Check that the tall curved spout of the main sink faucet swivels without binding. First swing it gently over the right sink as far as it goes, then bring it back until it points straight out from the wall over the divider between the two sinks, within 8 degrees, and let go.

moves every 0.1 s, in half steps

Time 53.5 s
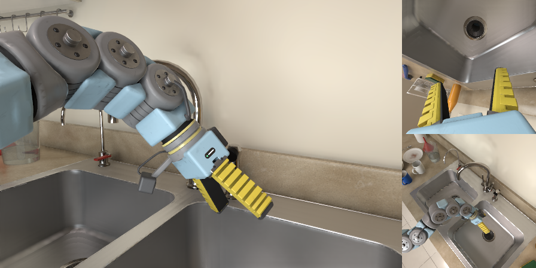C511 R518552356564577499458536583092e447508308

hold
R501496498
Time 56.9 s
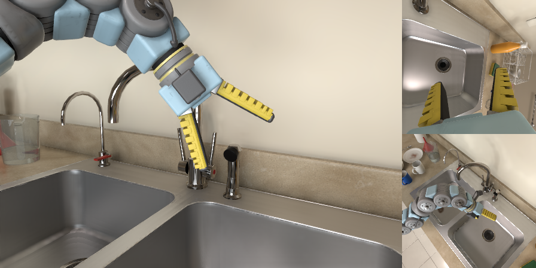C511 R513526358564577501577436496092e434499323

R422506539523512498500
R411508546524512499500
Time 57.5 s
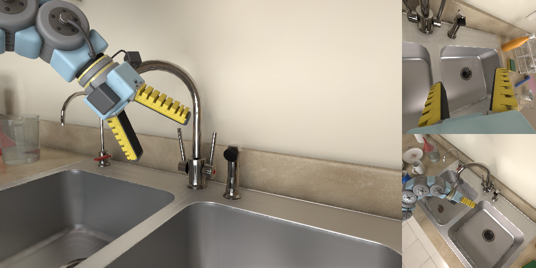C511 R485528371567574512573439468092e408507326

R406504543526512500500e412516505
R403508539526510500500e412514498
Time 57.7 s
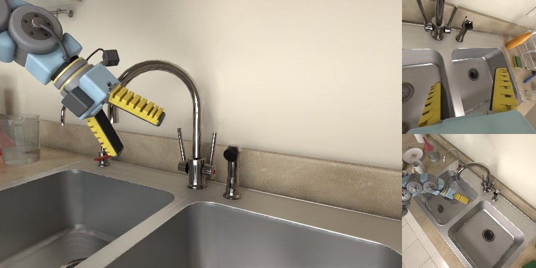C511 R472528377568572518571444457092e398508327

R406502543531510500500
R409498540532512501500
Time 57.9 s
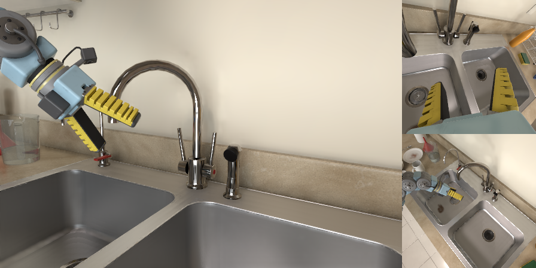C511 R461528381568569523569450447092e388509326

R420492542532512501500
R433486543534512502500
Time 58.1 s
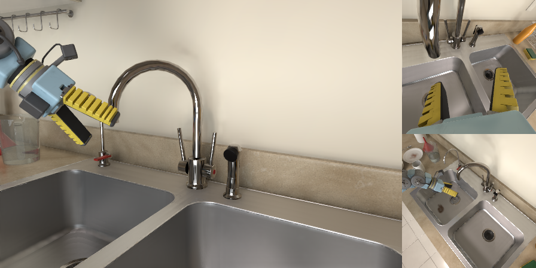C511 R452527386569566528566458438092e379510326

R449476544534514502500
R461470544533514504500
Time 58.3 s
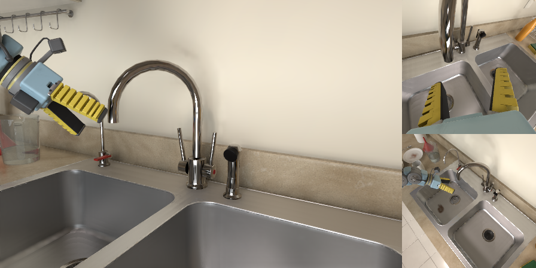C511 R447524391570563533562467429092e373509327

R469464542533514504500
R476458539533514504500
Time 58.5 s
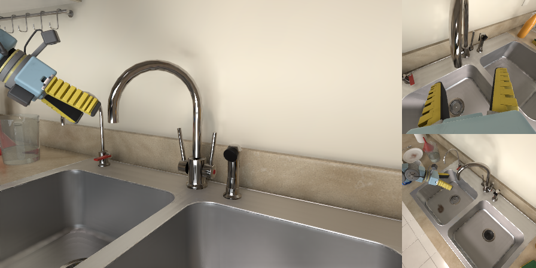C511 R445521394571561536560475424092e369507330

R481452535532514506500
R485452528531512507500
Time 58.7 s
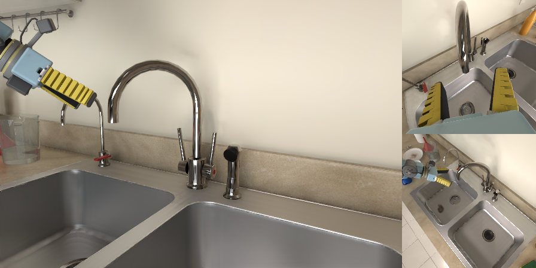C511 R442514399572557540555489417092e365505333

R488460519525510506500
R493468512516508505500
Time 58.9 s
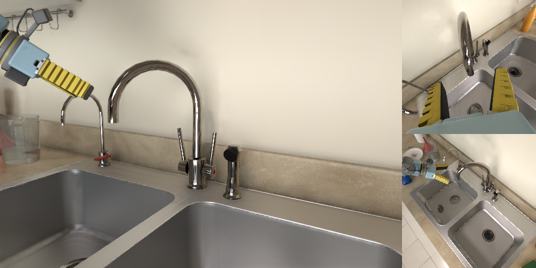C511 R441510401572555542552498414092e363503334

R496482507510504504500
R499494502
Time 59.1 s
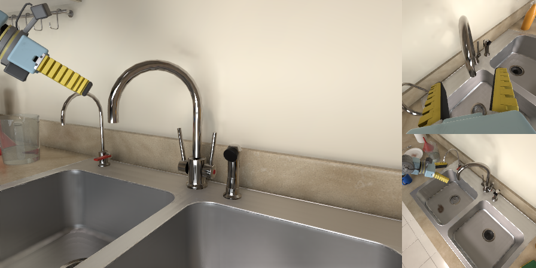C511 R440508401572555543551501414092e362502336

hold
hold
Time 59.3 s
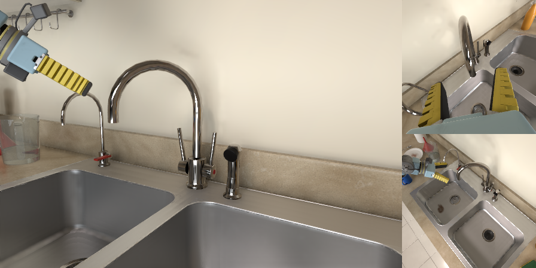C511 R440508401572555543551500414092e362502335

R520494510501502503500
R542492519500502507500
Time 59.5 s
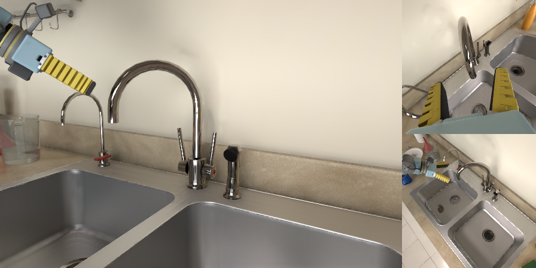C511 R444507403572556542550502413092e364501337

R557492526501502510500
R558498524500504512500e546476552
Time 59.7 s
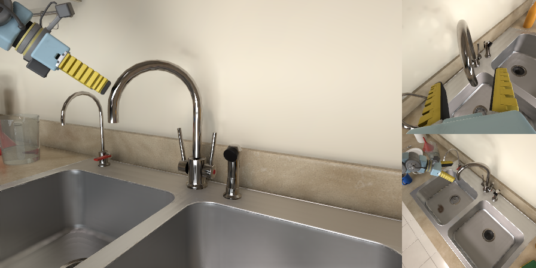C511 R450507406570559541549504413092e369499342

R555498525501504510500e543478545
R546502524503502507460e538486533
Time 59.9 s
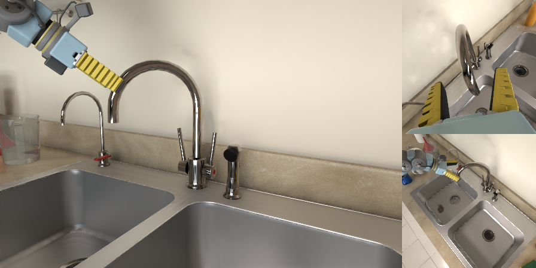C511 R455507408569560541547505412092e374496348

R533508515501500503460
R520506510501500503460
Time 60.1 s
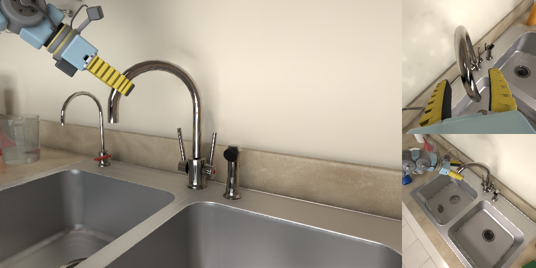C511 R459508410568561541547506412067e377496350

R509504505502500501460
R502500504500498500460
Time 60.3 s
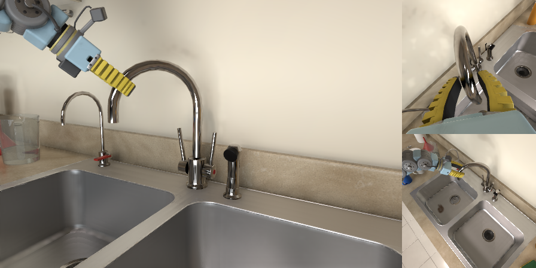C511 R460508411568561541547507412032e378496351

R500500500500498500475
R500498500500500500500
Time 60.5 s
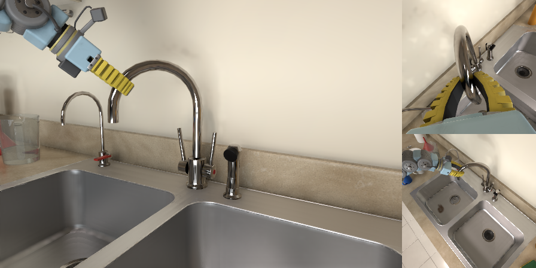C511 R460508411567561541548507412020e378496351

hold
hold
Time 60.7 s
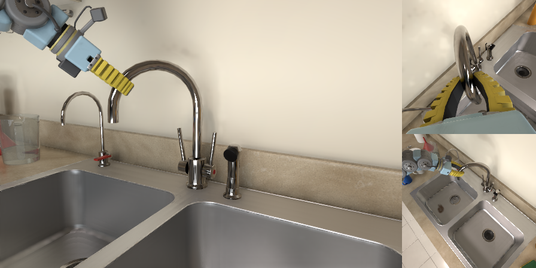C511 R460508411567562541548506412020e378496351

R500500500500500500493
R501500498
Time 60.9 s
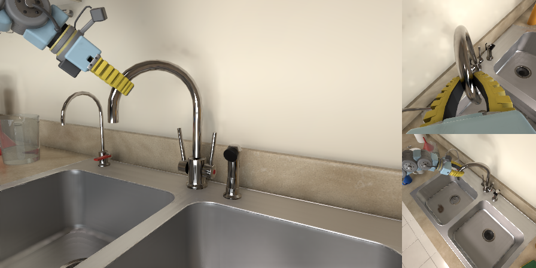C511 R460508411567562541548506412020e378496351

R506500487498494499500
R514500473497486498500
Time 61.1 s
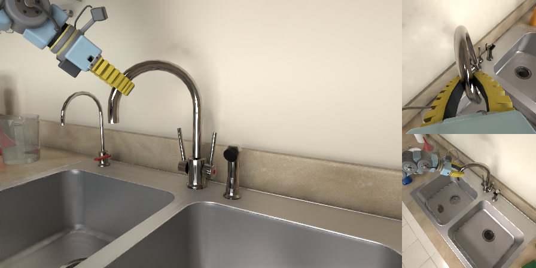C511 R460508410567562542549506413020e379496350

R525500459494478499500
R531502453492474498500
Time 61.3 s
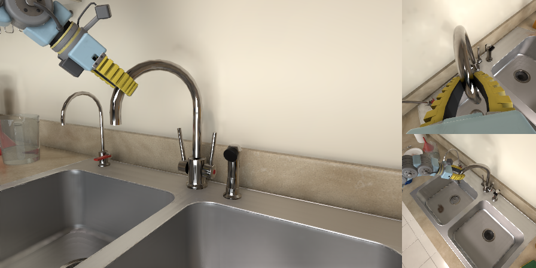C511 R463508405562563547558503419020e382497346

R540502450493470496500
R549500448493466493504
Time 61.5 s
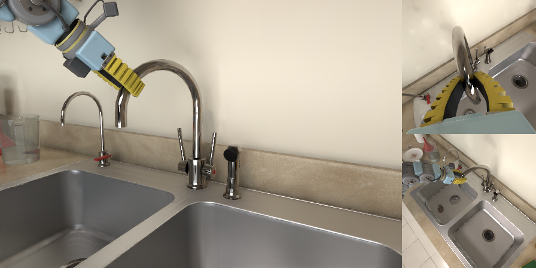C511 R468508399557563553568500426019e388498341

R554500451494464491500
R558500456494464491500
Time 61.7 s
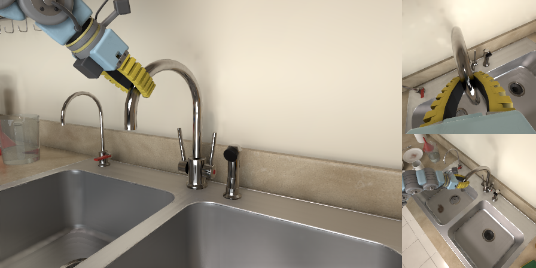C511 R474509394552562559577496436019e396500336

R562500461495466492500
R564498464496466491500
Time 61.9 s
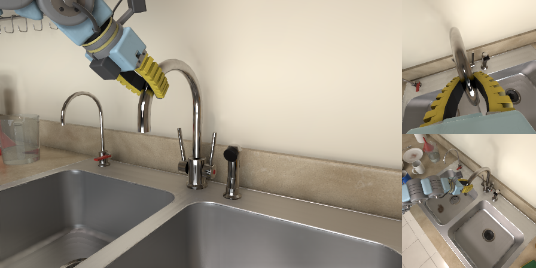C511 R481509390545562564585493447018e405500331

R567498471499464490504
R570498478499464490500
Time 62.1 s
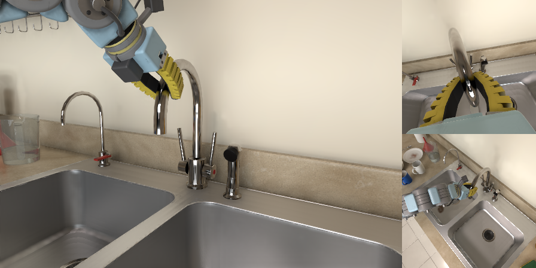C511 R488509388538560570591489459017e415500327

R573496481499466490500
R573496489502466489500
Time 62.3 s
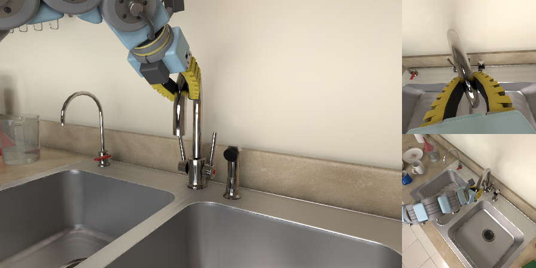C511 R496509387531559575595486472016e426499324

R572496493502466489500
R569496498504468490500
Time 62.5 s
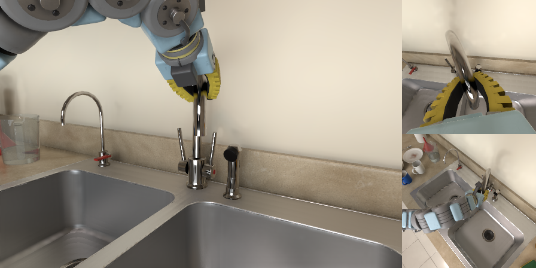C511 R503509387523557579597483485015e437497320

R563496501502472492500
R553496502502476492500
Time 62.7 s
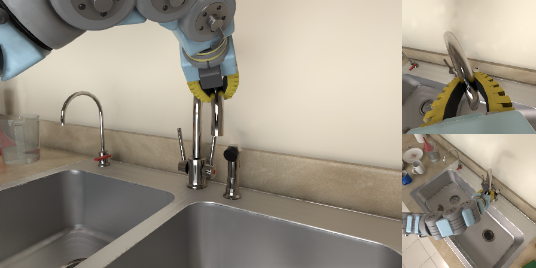C511 R510509388515555582598481495014e447494317

R543496503503482495500
R534496502502486497500
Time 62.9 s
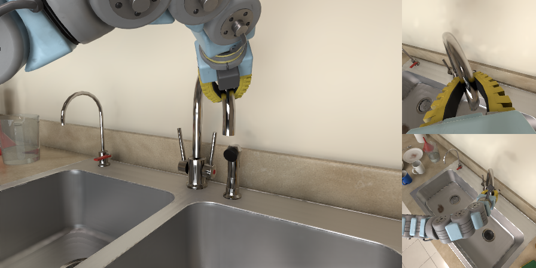C511 R513509389511554583598480500014e454492316

R530496504503488495500
R527496502502490497500
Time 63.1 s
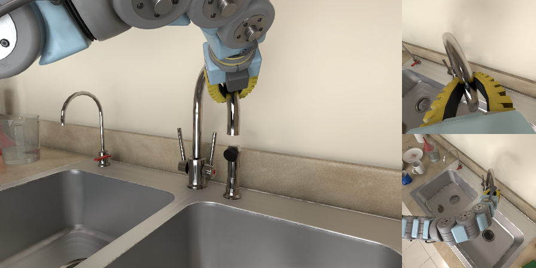C511 R515509390507553585597478506014e459490315

R524494499500494496500
hold
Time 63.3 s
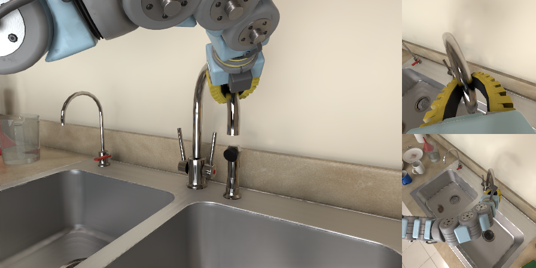C511 R515509391505552585597478507014e461489315

hold
R503492488497508501500
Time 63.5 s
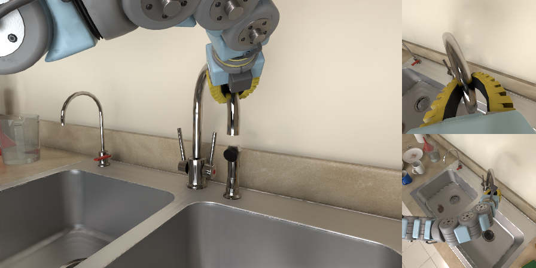C511 R515509391506553585597478506014e461489315

R487492480496516502500
R467494477495522504500
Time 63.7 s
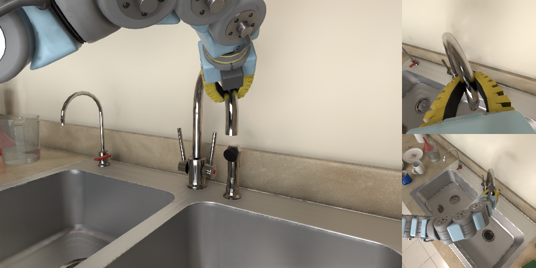C511 R513508389512554583598479499017e456491315

R450498478494528506500e415530520
R439500481495530509500e403528527
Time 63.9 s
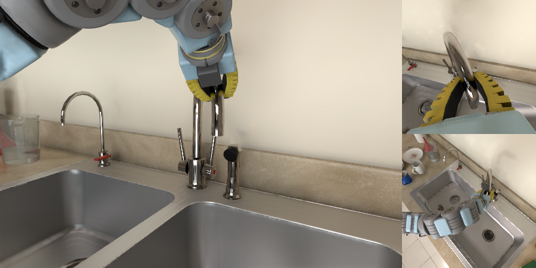C511 R506508387521556580597481488017e446495318

R436500486496530510500
R435502495496530510500
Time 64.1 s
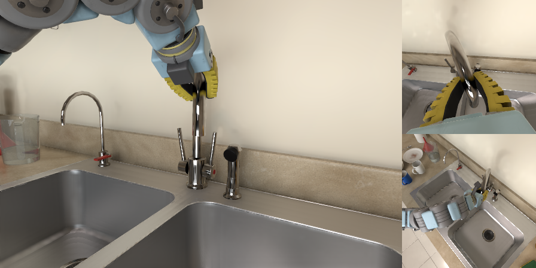C511 R499508386529558576596484476018e435497321

R433502501496532510500
R435502507499532509500
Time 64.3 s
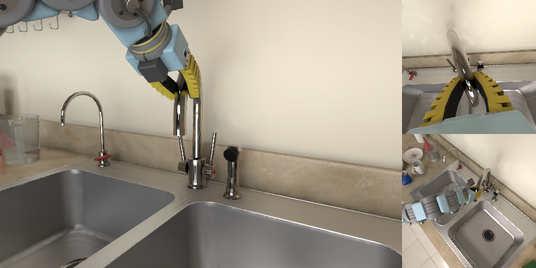C511 R492508387536560571592487464018e425499324

R439502512501530510500
R445502513502526508500
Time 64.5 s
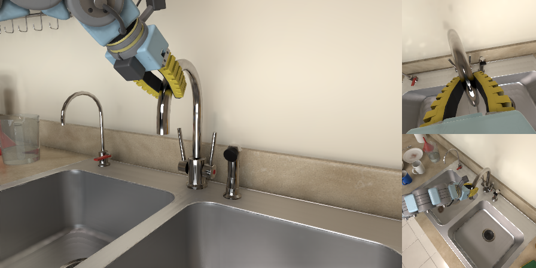C511 R487508388541561568589489456018e415500327

R453502516500522507500
R464502513501516506500
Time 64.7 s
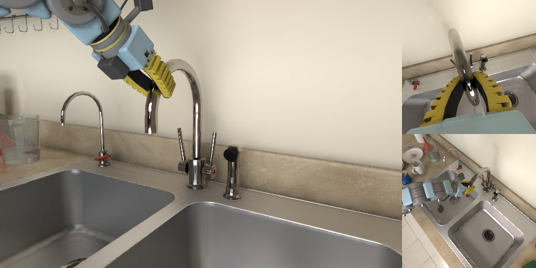C511 R481508390546562564584492446018e408500330

R473502509501510503500
R485502505501504503500
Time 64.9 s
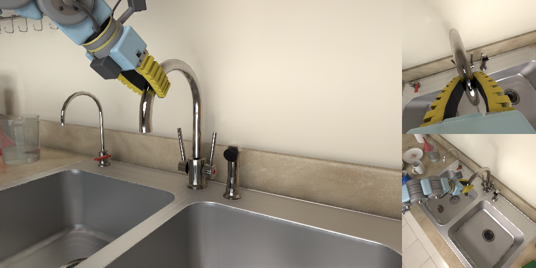C511 R479508391548561562582493443018e405501331

hold
hold
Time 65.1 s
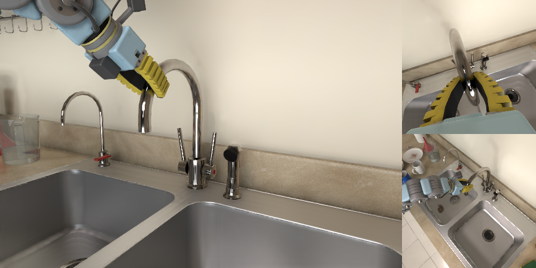C511 R479508391548561562582493443018e404501331

R495502497499498502540
R491502495499498502540
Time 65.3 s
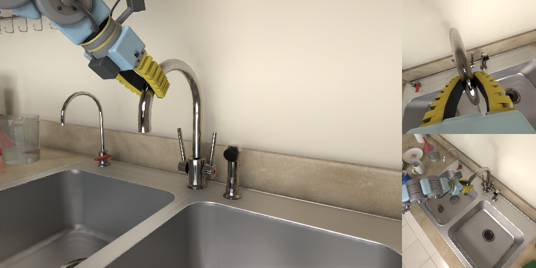C511 R479508390548562562582493443023e404501331

R488500485502496501540
R485500474505492503540
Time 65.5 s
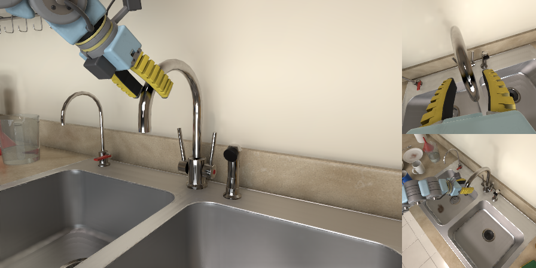C511 R477508388546561564583494445068e404501330

R478504456509488505533
R471502440512484507500
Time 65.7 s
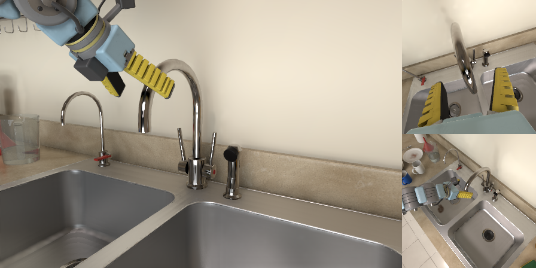C511 R474508382542560568586498449092e402502326

R472506431511482509500
R476506431512482507500e501508453
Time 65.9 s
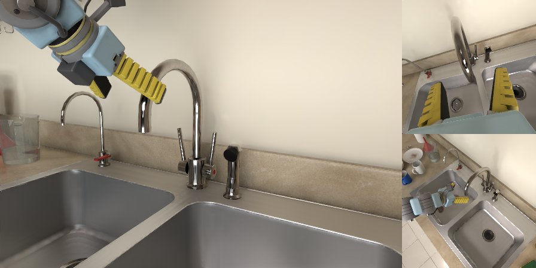C511 R471509374535558573589503455092e401502321

R485504444509486505500e510514450
R493506458505492503500e511514455
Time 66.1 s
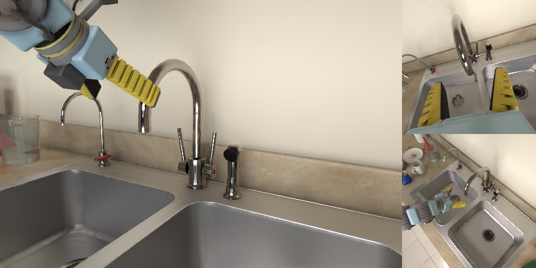C511 R470509370532556576590505458092e401504315

R496506479e508510472
R498504492
